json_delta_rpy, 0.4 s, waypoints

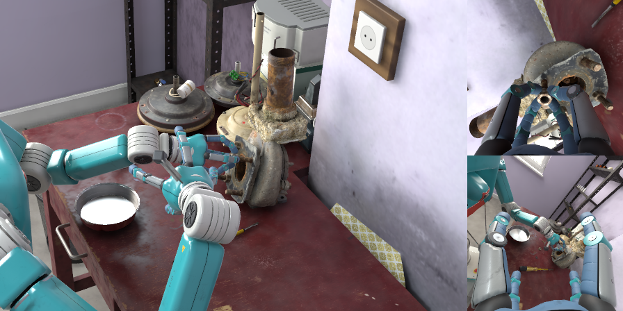R 373 -269 376, 16 94 -29, 96 -23 -19, 126, tips 0 -73 123, 72 0 123, 0 72 123, -72 0 123. L 637 -22 148, 92 -23 -31, -38 -39 -84, 16, tips 0 14 122, 16 0 123, 0 -15 123, -15 0 122. Camera -99 -1242 1227, 41 68 -60, 87 -49 5

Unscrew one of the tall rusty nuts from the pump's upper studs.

{"right": {"position": {"x": -0.7, "y": 0.7, "z": 0.4}, "rotation": {"roll": 0.0, "pitch": -0.1, "yaw": 0.0}}, "left": {"position": {"x": 0.8, "y": -0.1, "z": 0.6}, "rotation": {"roll": 17.3, "pitch": -3.4, "yaw": -6.4}, "grip": 0.14, "thumb": {"thumb_x": 0.0, "thumb_y": 1.9, "thumb_z": 0.3}, "index": {"index_x": 1.8, "index_y": 0.0, "index_z": 0.1}, "middle": {"middle_x": 0.0, "middle_y": -1.5, "middle_z": -0.1}, "ring": {"ring_x": -1.8, "ring_y": 0.0, "ring_z": 0.1}}}
